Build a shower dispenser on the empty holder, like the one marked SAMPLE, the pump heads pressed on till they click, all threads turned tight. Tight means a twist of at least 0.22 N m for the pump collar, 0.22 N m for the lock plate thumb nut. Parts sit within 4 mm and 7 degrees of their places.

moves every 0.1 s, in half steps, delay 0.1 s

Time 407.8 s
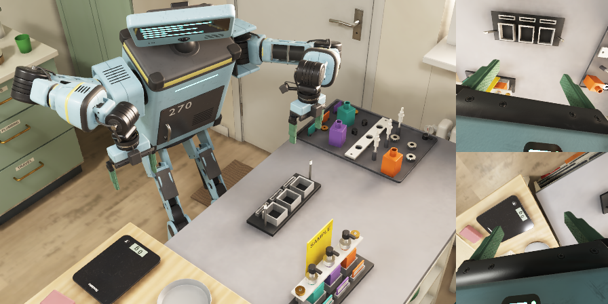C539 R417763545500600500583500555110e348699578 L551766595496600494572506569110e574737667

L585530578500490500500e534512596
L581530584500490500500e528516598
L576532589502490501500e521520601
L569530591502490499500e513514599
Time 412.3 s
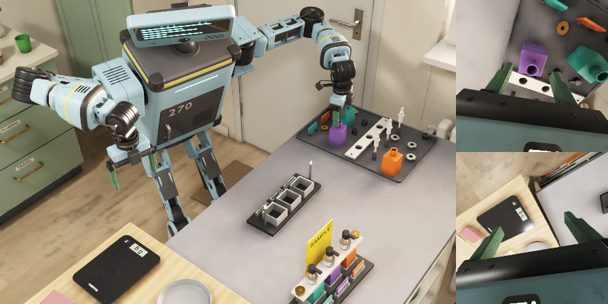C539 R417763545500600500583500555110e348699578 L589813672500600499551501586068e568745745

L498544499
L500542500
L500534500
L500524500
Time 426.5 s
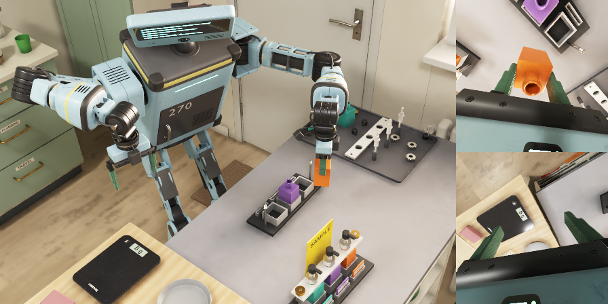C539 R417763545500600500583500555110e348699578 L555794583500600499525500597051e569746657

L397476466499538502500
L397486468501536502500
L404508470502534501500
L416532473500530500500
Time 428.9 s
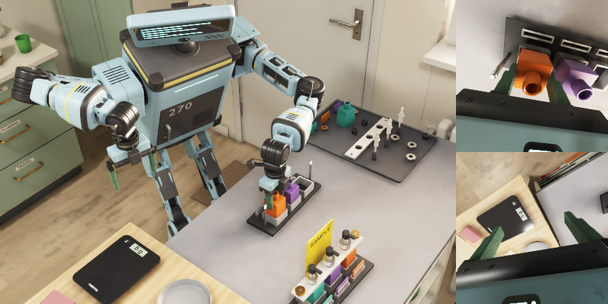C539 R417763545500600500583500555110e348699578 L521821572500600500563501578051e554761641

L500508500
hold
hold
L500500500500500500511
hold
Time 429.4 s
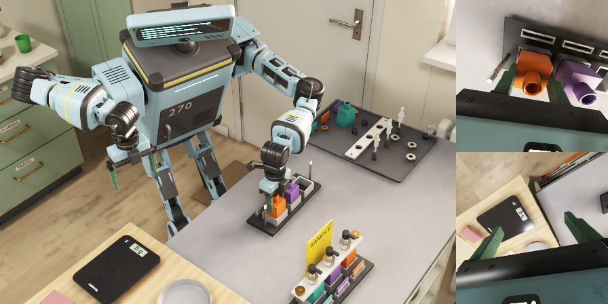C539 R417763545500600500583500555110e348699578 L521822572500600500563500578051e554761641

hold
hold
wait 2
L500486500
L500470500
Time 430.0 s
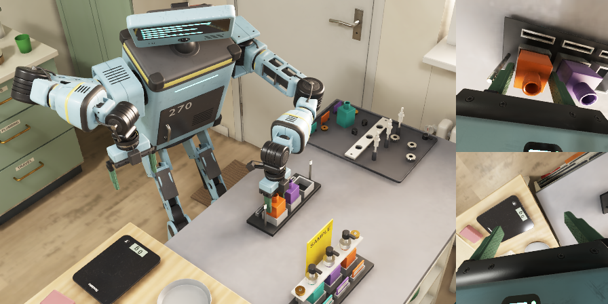C539 R417763545500600500583500555110e348699578 L521822572500600500563500578062e554761641

L503448505
L507432514500496500500
L517432536500490500500
L526446557502484501506
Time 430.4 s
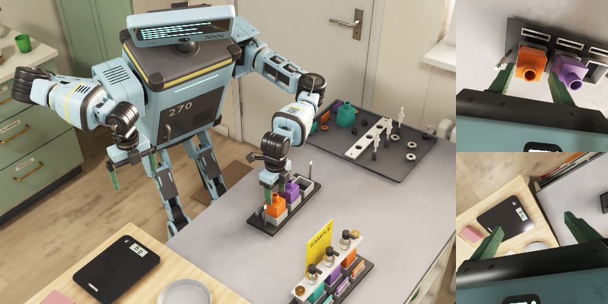C539 R417763545500600500583500555110e348699578 L521812573500600499562501578062e556756642

L535466578502480501500
L542480592500476500500e559486580
L544494599502474501500
L546502599502474501500
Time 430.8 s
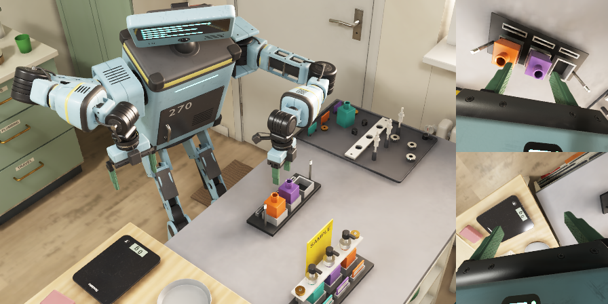C539 R417763545500600500583500555110e348699578 L530803591500600499548501588068e571751660

L546506599502474501500
L548508598502474501500
L548508598502474501500
L551508596500474500500
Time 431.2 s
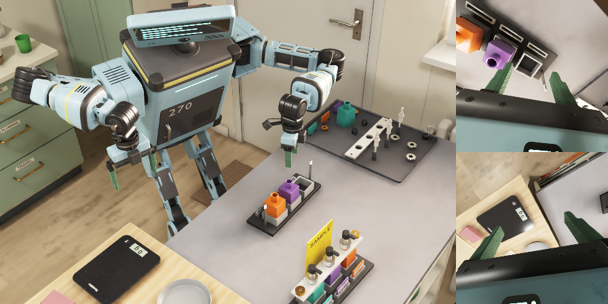C539 R417763545500600500583500555110e348699578 L540804613500600500530500595068e579752683

L553508595500474500500
L554508593502474501500
L554506591502474501500e497484611
L556506592502474501500
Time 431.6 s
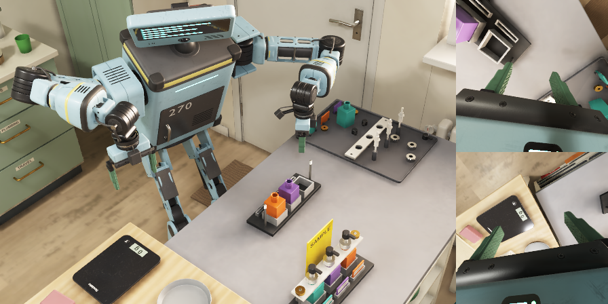C539 R417763545500600500583500555110e348699578 L550805631500600499513501599068e581752702

L558506592500474500500
L558506592500474500500
L559506590502474501500
L559506588502474501500
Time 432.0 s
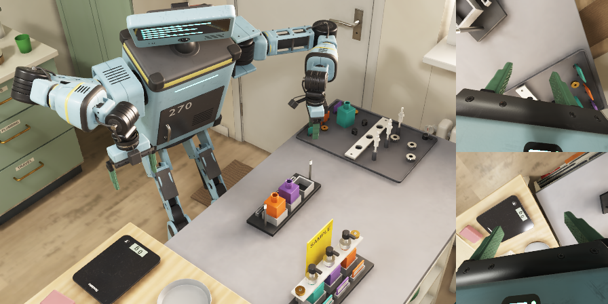C539 R417763545500600500583500555110e348699578 L563807651500600499493501600068e577748727

L561506589501474498500
L564506587501474498500
L564506587500474500500
L564506587500474500500e455490558
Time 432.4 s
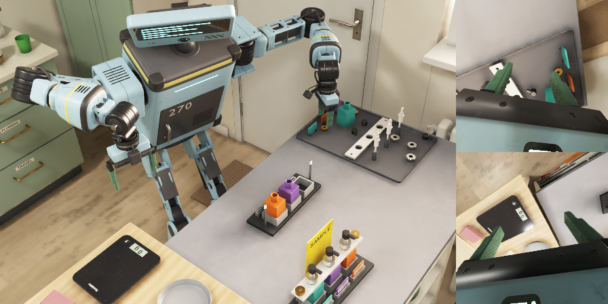C539 R417763545500600500583500555110e348699578 L576808670500600500473501596068e567744747

L566506586500474500500
L567506584500476500500
L560508578502478499500
L553504566501480498500
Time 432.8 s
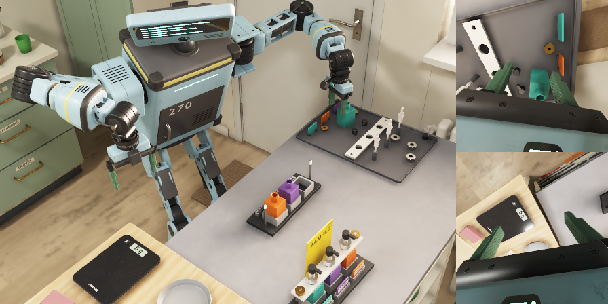C539 R417763545500600500583500555110e348698578 L592810692500600499453501588068e557741760

L540502550500484500500
L529502537500488500500
L519502524501492498500
L512502516
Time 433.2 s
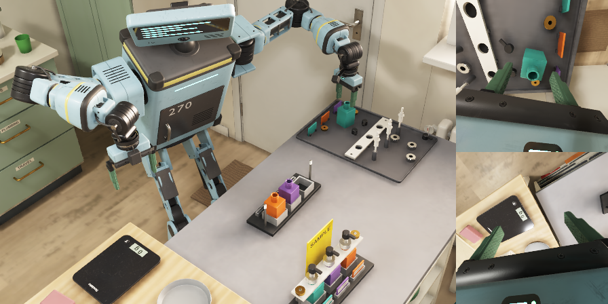C539 R417763545500600500583500555110e348698578 L600810702500600499444501583068e554740762

L508500508502498501500
L503500505
L502500501500498500500
hold
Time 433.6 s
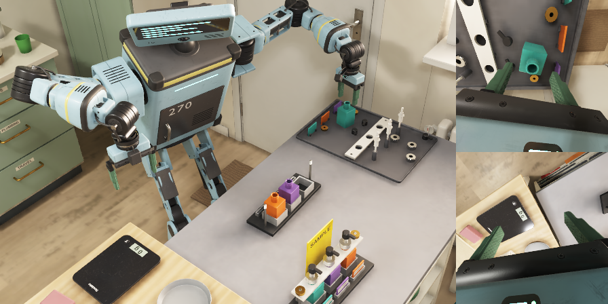C539 R417763545500600500583500555110e348698578 L602810703500600500443500582068e554740762

L500500500
hold
L500502500
L500510500
L498520501
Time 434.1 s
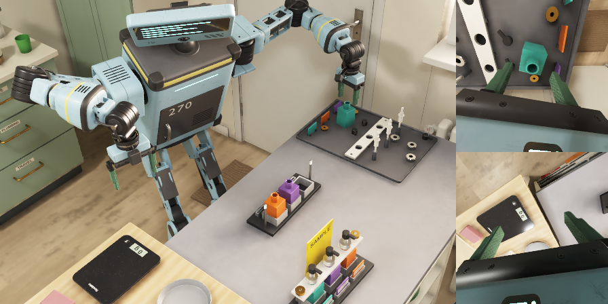C539 R417763545500600500583500555110e348698578 L602811703500600500442500582068e554740762

L498530501e503508497
L500540500e505510495
L500544500
L500542500
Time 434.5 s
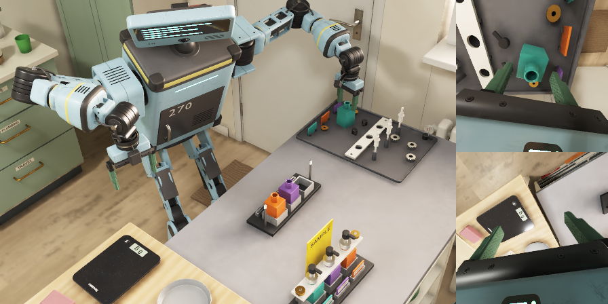C539 R417762545500600500583500555110e348699578 L601819703500600500442500582068e555741761

L500536500
L500524500
L500514500
hold
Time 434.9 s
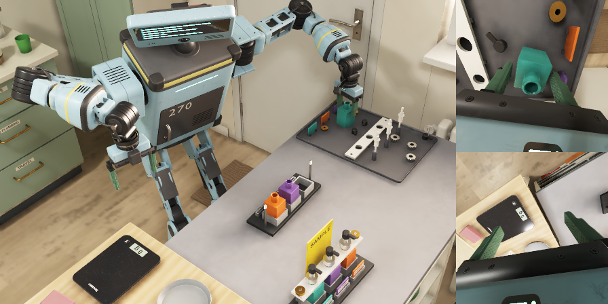C539 R417763545500600500583500555110e348699578 L601825704500600500442500582068e557741760

hold
L500498500501500498460
L500500500501500498460
L500500500500500500460
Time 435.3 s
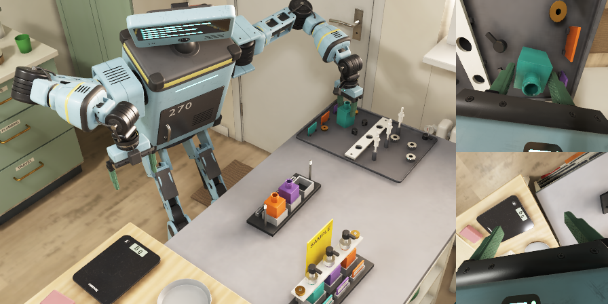C539 R417763545500600500583500555110e348699578 L601825703501600500442501582053e557741759

L500500500500500500490
L500500500500500500490
L500500500500500500490
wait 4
L500488500
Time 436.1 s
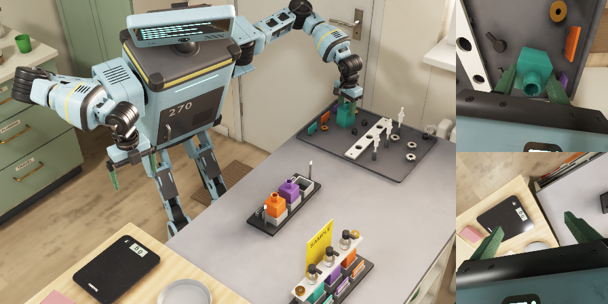C539 R417763545500600500583500555110e348699578 L601825703501600500442501582051e557741759

L499476498500502500500
L491464485500506500500
L484456469500512500500
L471454447502520501500
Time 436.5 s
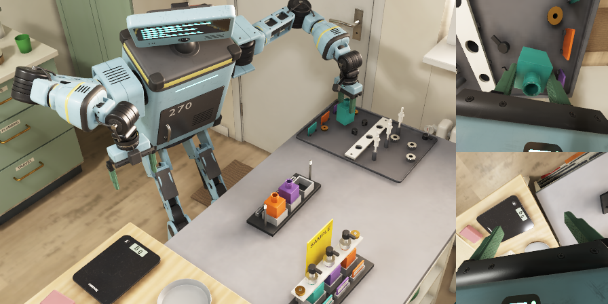C539 R417763545500600500583500555110e348699578 L600818700501600500446501584051e556741760

L461456428501526502500
L456458418499530502500e529514470
L454460415499532502500e532516465
L453460413500532500500
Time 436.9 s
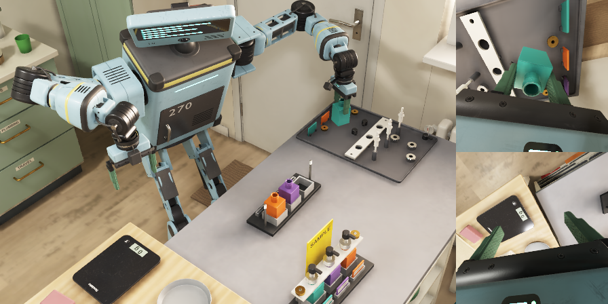C539 R417763545500600500583500555110e348699578 L590808683500600500466500594051e562743754

L451462412500532500500
L453462413499532502500
L453464413499532502500
L453464413500532500500
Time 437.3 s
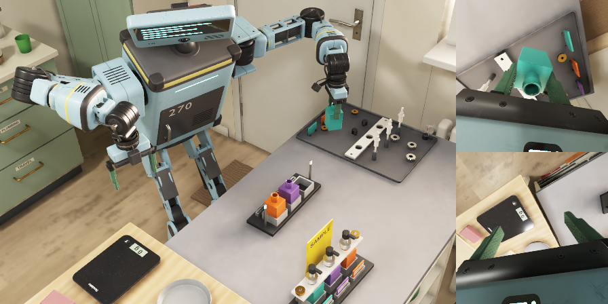C539 R417763545500600500583500555110e348699578 L580800664500600500490500599051e571745741

L451462412500532500500
L453462413500532500500e536500412
L453462413500532500500
L453462413499532502500
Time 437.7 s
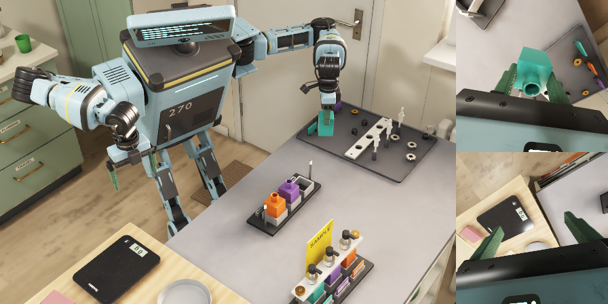C539 R417763545499600500583500555110e348699578 L569791645501600500514500599051e579746721

L453464413499532502500
L453462413498534499500
L451464412498534499500
L451470410500532500500e495484393
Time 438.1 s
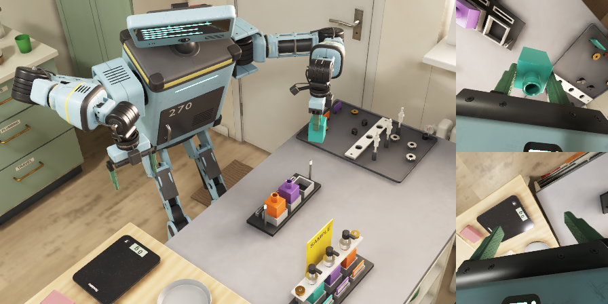C539 R417763545500600500583500555110e348699578 L559783626500600500539500592051e581745698

L453482411500532500500e489486400
L457506420498530499500e486498413
L462534432498526499500e486514434
L474556452498518501500
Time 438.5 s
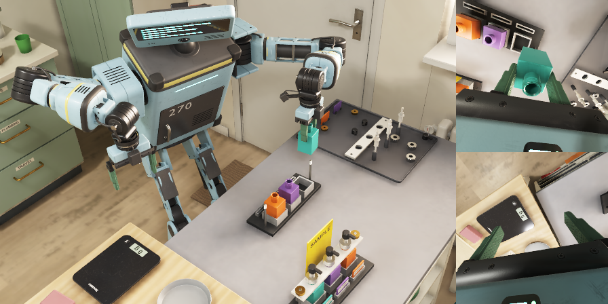C539 R417763545499600500583500555110e348699578 L550783610500600500556500583051e579743682

L482572468499512502500
L490580483500508500500
L495574488
L497560495
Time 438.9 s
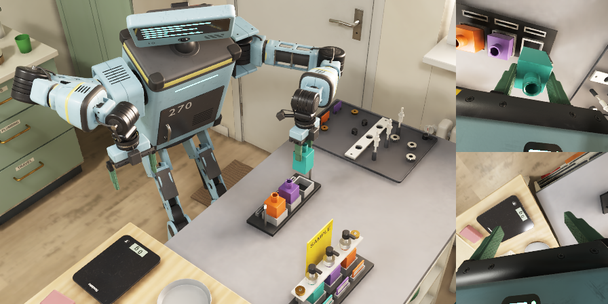C539 R417763545500600500583500555110e348699578 L547800603500600500563500577051e577751674

L498544499
L500528500
L500518500
L500510500
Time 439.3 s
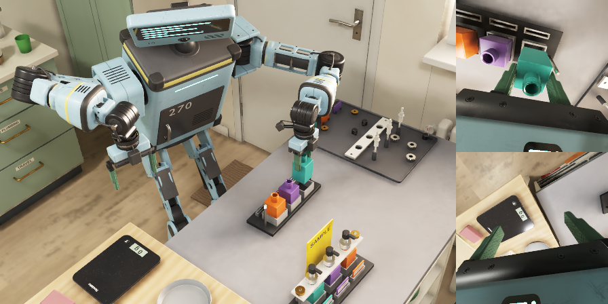C539 R417763545500600500583500555110e348699578 L546808603500600500563500577051e576755674

L499506502
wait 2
L500500500
hold
L500502500
L500508500
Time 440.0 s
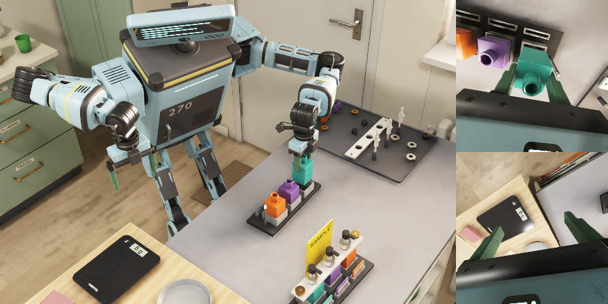C539 R417763545500600500583500555110e348699578 L546808603500600500563500578051e576755674

L500514500
L501520498
L501522498
L500520500
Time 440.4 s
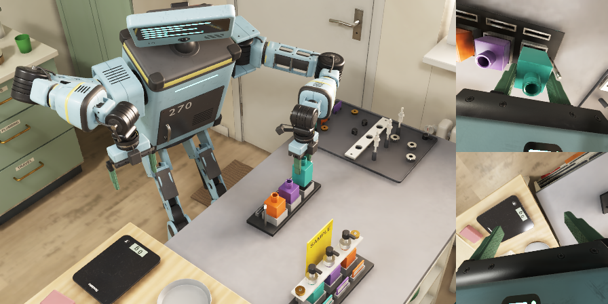C539 R417763545500600500583500555110e348699578 L546812603500600500563500578051e576757674

L500518500
L500522500
L500526500
L500530500
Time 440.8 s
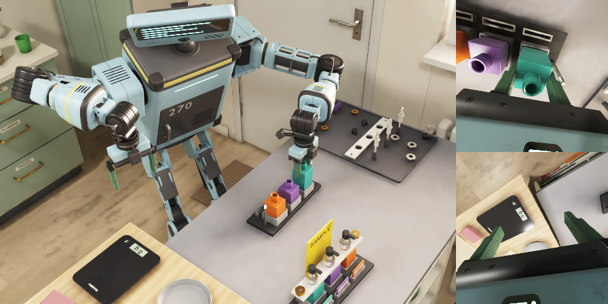C539 R417763545500600500583500555110e348699578 L546817603500600500563500577051e576759674

L500530500
L500524500
L500516500
hold
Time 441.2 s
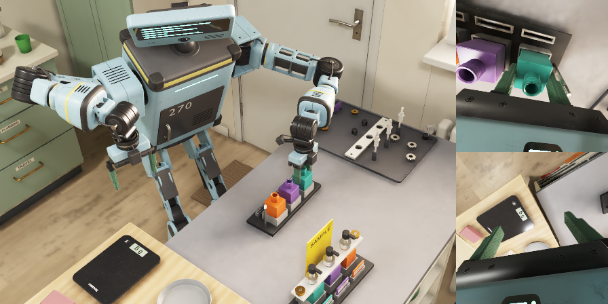C539 R417763545500600500583500555110e348699578 L546822603500600500563500578051e575761674

hold
hold
L500504500499500502511
L500500500
hold
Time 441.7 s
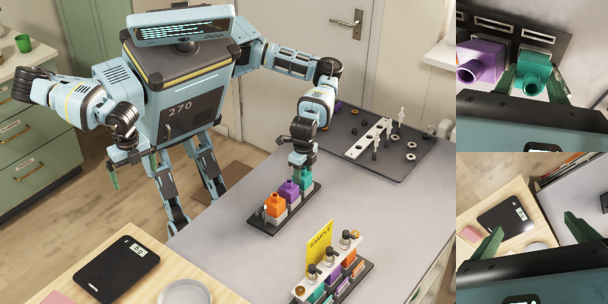C539 R417763545500600500583500555110e348699578 L546822603500600499563501578059e575762675

hold
hold
hold
hold
L500488500
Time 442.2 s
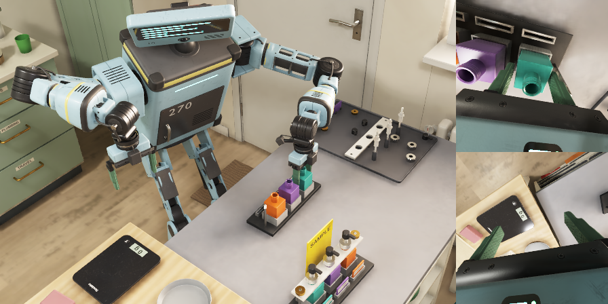C539 R417763545500600500583500555110e348699578 L546822603500600499563501578062e575762675

L500470500e504480499
L501448502
L502430509500496500500
L502424523500490500500
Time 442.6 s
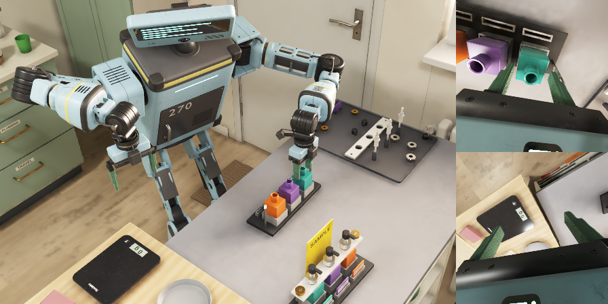C539 R417763545500600500583500555110e348699578 L547811604500600499562501578062e577756676

L505432543502484501460
L511452567502474501460
L514474589502464501460
L515498599502460501473
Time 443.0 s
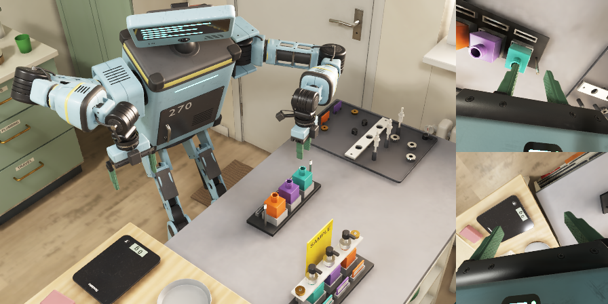C539 R417763545500600500583500555110e348699578 L549801618500600499546501589031e580752688

L514516603500460500500
L516524604500458500500
L521526601502458501500
L525528600502458501500
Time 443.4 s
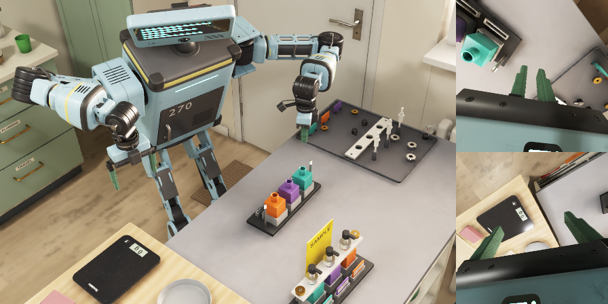C539 R417763545500600500583500555110e348699578 L552805640500600499516501599019e580752712

L529528599502460501500
L531526599502460501500
L534526598500458500500
L536528597500458500500
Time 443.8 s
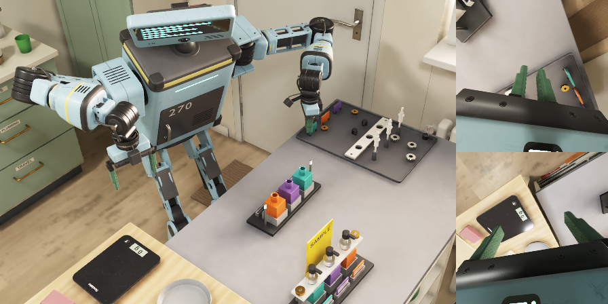C539 R417763545500600500583500555110e348699578 L559811662500600499485501599019e573747737

L538528597500458500500
L541528596500458500500e438474585
L543526594500460500500
L544526592500460500500
